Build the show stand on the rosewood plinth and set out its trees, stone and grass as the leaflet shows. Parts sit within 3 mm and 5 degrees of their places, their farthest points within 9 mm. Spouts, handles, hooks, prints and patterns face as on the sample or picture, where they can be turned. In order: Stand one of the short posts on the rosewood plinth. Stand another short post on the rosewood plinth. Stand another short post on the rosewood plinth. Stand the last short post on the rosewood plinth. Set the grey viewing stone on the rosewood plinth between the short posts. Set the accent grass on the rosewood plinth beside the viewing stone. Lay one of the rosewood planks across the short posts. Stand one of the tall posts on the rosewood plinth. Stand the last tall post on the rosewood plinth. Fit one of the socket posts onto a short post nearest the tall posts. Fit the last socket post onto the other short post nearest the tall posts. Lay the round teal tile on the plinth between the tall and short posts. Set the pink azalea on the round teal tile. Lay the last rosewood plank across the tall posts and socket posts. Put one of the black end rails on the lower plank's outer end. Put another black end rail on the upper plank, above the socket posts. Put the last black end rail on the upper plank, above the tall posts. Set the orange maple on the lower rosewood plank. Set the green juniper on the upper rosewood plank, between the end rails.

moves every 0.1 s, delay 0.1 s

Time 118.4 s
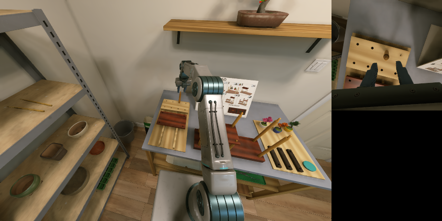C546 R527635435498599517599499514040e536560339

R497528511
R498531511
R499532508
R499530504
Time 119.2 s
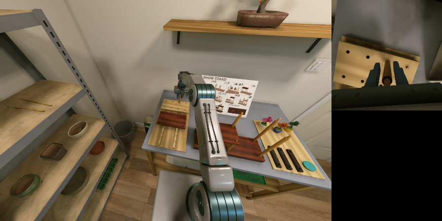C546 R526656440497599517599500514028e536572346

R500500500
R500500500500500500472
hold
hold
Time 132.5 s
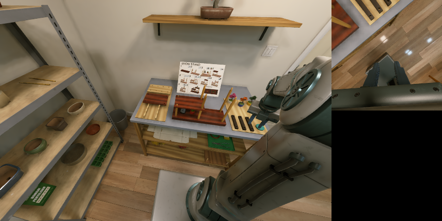C546 R612613336517599501572489431032e550518275

R546531526495499499540
R546532527497498501500
R545532527498498502500
R545532527500497503500
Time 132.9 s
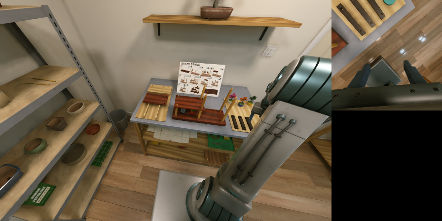C546 R631626347518598493572483433074e565528296

R545532528501496503500
R545533528503496504500
R545533528504496504500
R545533527505495503500
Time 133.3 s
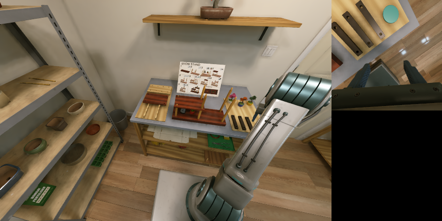C546 R650640359513599494576486436074e583544310

R545533527507495502500
R543532526508496502500
R540530524508496502500
R531523519506497501500
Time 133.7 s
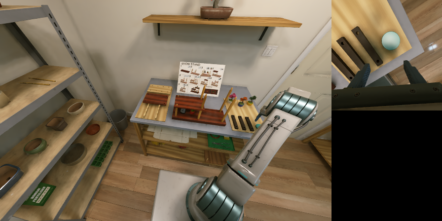C546 R668654370508600502580495440074e600565316

R521515513505498500500
R510506507
R503501502502499500500
R500499501
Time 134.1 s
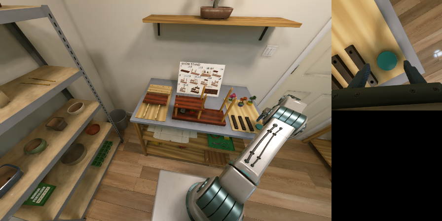C546 R678662375507599509582500443074e608580317

hold
R500501501
R500507501500495500500
R500515501500489500500
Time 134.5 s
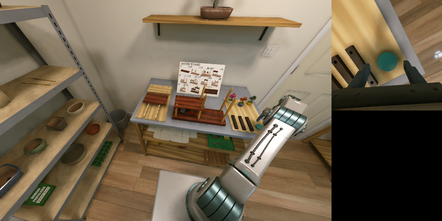C546 R678662376506599510582500443074e608580317

R500521500500488500500
R500522500500490500500
R500519500
R500516500500498500500
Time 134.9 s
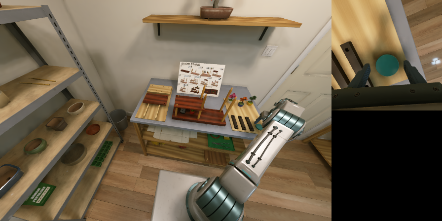C546 R678669376505599511590500456074e610585316

R500509500
hold
hold
R500499500500500500480
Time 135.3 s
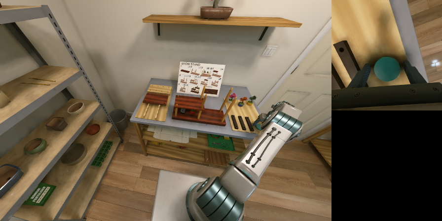C546 R678674376505599511591500458074e611587317

hold
hold
hold
R500500499500500499496
hold
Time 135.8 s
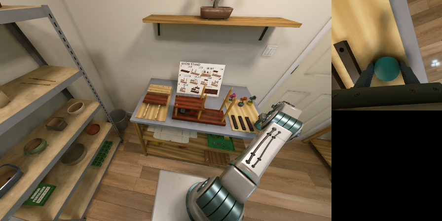C546 R678674376505599511591500458057e611587317

R499500500500500500500
hold
hold
R500489500
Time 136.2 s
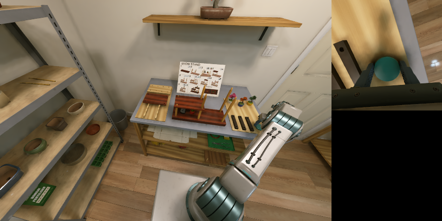C546 R678674376505599511591500458056e611587317

R498479499
R488475498
R474478496498500501500
R457483494497501501500
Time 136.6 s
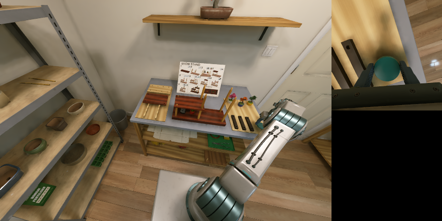C546 R676667376505599511591500458056e609581316

R445488492497501501500
R439492490
R438494489499500502500
R438495489
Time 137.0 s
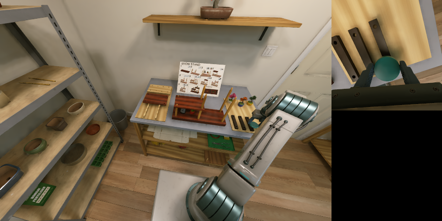C546 R655662372505600508590499457056e597560315

R438495489500499501500
R438495490501499500500
R438496491
R438496496501500500500
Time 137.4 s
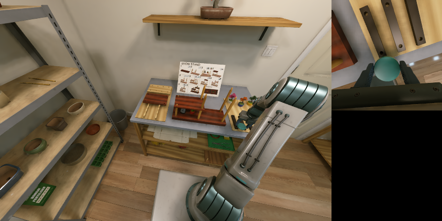C546 R629660367504600509591500458056e584545311

R438496501501499500500
R439495507501499500500
R440494512501500499500
R445495518
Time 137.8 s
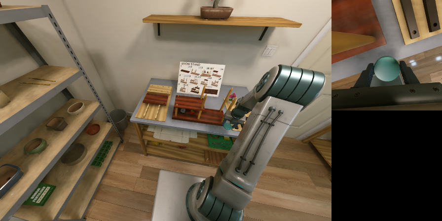C546 R603658367504599510591501458056e570536309

R453496522
R472501528
R490505533
R502508536
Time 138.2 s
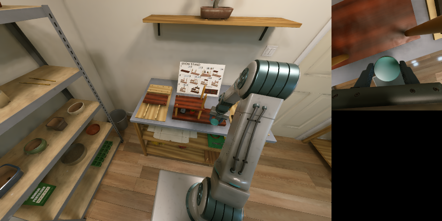C546 R584657376505599511591500458056e559535314

R505508536
R506508535
R506508534
R506508530
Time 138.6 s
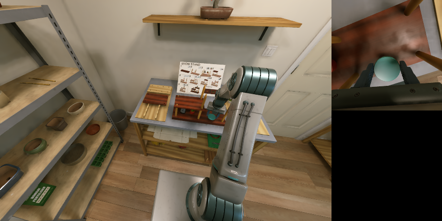C546 R585660391505599510591500458056e560544323

R505506524
R503503513
hold
R500499500
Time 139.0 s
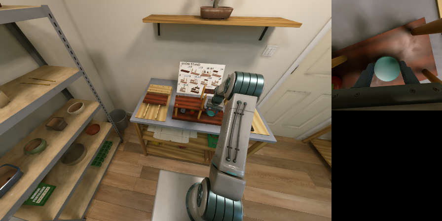C546 R587663401505599510591500458056e561551329

hold
R500501500
R500506500
R501511500
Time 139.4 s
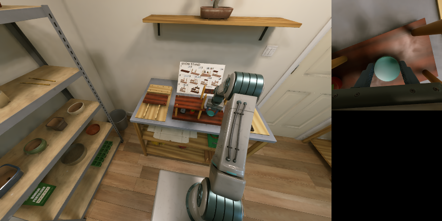C546 R587663401505599511591500458056e561551330

R501512501
R500509500
R500504500
hold
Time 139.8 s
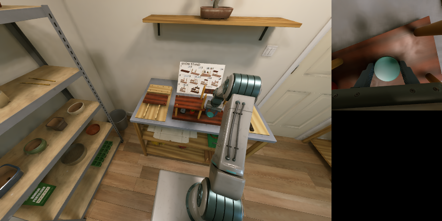C546 R587667402505599511591500458057e562553331

R500501500
hold
R500501500500500500513
hold
hold
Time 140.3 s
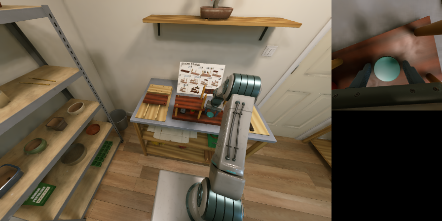C546 R587667402505599511591500458069e562554331

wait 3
R500490498
R499479494
R496474479
R493477464
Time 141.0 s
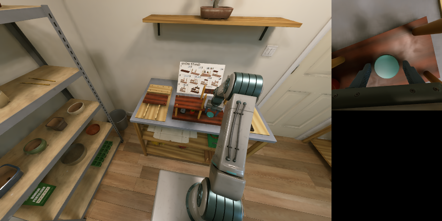C546 R587663400505599511591500458069e561551329

R492480454500501499500
R492480456499502499500
R494474475496505499500
R499465499494507499500
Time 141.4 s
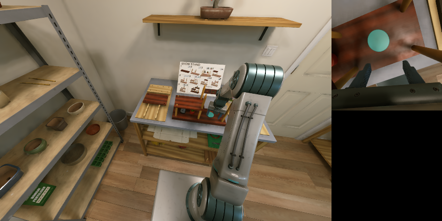C546 R584654384506599511590499457069e557538317

R506459520494509499500
R514456532496510498494
R524459537499509498500
R532463539503506497500
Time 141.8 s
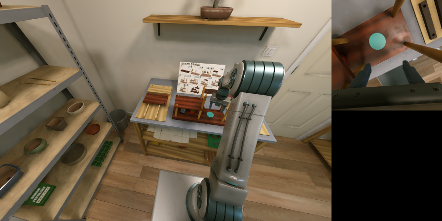C546 R587638389509600503584494446065e554536316

R541470538507504497500
R545475538510502497500
R549481537513500498500
R552487536515499497500
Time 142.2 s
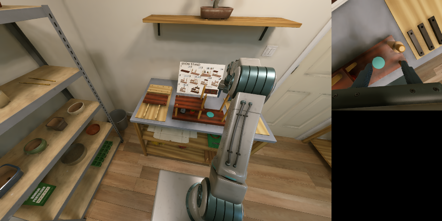C546 R602624405513599510580496440063e559543322

R554499534517496495500
R552511534519493494500
R548525531520491492500
R543536527520489491500
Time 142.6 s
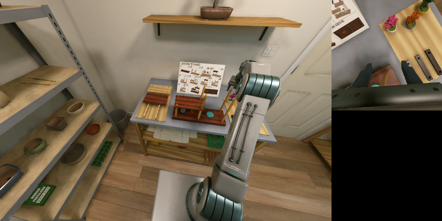C546 R624623420517593533583504445063e572551326

R535546522519487490500
R529551518518487490500
R522552514516487490500
R516549511514488490500
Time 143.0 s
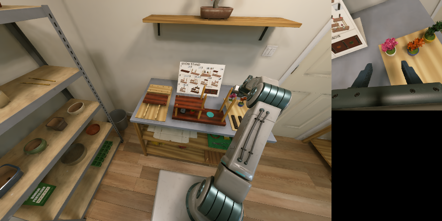C546 R639641430520578559592506461063e587562325

R510539508511491492500
R506527505508494495500
R502513502
R500504500502498499500
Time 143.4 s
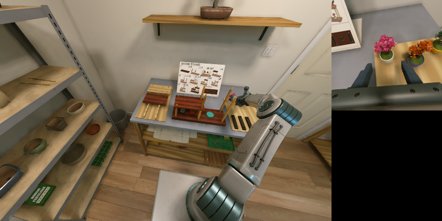C546 R644657434519566573597500475063e603576320

hold
R499501500500500500500
hold
hold
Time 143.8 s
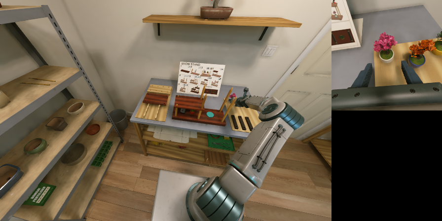C546 R644658434518564574597500476063e605578319

hold
hold
R501506507
R503512514
R505520521
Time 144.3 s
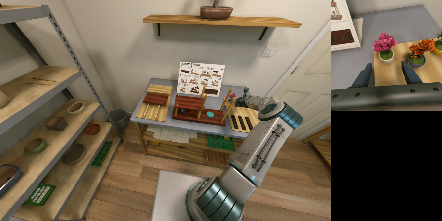C546 R645659435519564574597500476063e605579321

R507521523
R505519521
R504515517
R503512513
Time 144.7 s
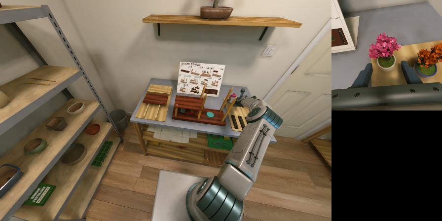C546 R646667444518565574597500476063e602592328

R503510511500500500500
R502505507
hold
R500499500
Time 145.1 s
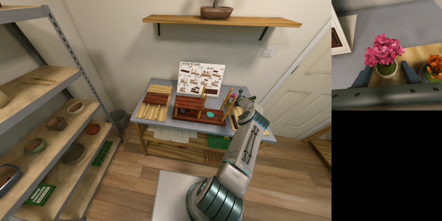C546 R648671449518565574597500476063e600602332

R500500500500500500479
R500500500
hold
hold
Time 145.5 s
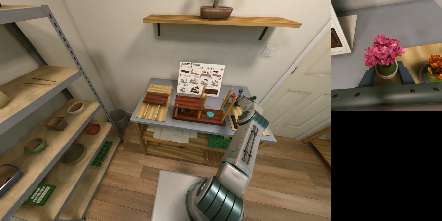C546 R648671449518565574597500476045e600602332

hold
R500499500500500500497
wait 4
R501499500
hold
hold
hold
R500489500
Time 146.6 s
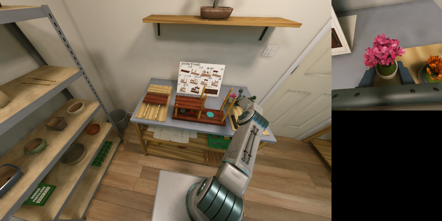C546 R648671449518565574597500476045e599602332

R499477500
R494465499499497501500
R487460497496493502500
R478453495493490502500
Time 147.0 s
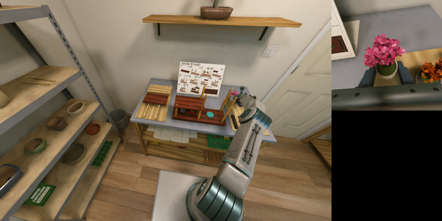C546 R647663449517565574598500478045e599596331

R468450492491488502500
R461450490490488501500
R458452488490490499500
R455456486491492496500
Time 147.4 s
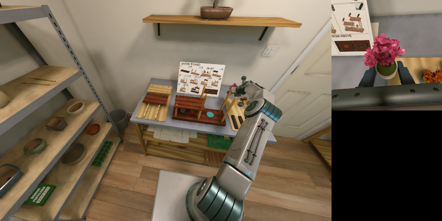C546 R635643446504574567600501493045e596580329

R452460484492493494500
R450465481492496492500
R449471478493498491500e460450485
R450480471495500491500e460451478
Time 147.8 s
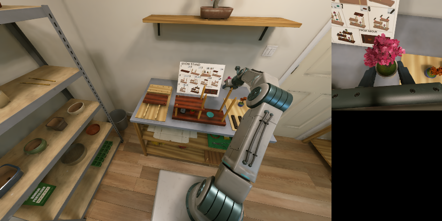C546 R616626439505581559600492503045e583558324

R454491462498502493500
R460504455502504497500
R467514451504505499500
R475523448506506501500
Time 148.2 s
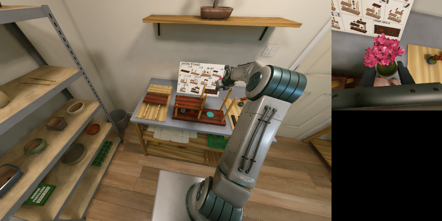C546 R597621423514581556598483500045e567538313

R479527447507506503500
R483531447508506505500
R486532448509507505500
R488534449509507505500
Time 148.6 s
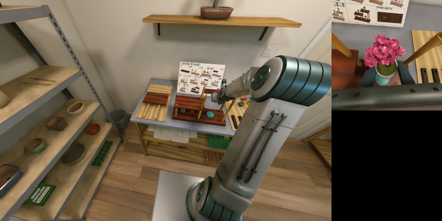C546 R588632401517575563599487490045e561529302

R489534451509506505500
R492531458509505505500
R495526469507505505500
R498520492505503503500
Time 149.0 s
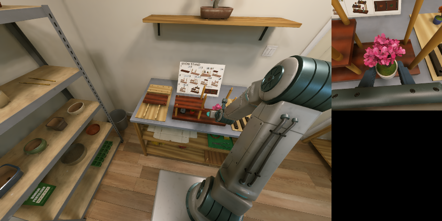C546 R584646381518567572598496479045e564529299

R502516513503501502500
R506512528
R506510533
R506508535
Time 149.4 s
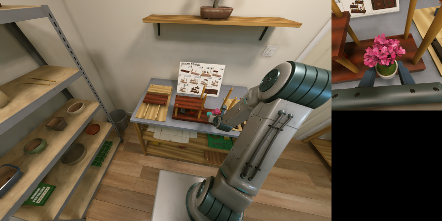C546 R584653383518564574597500476045e569534306

R506508535
R505507531
R504506524
R503503514
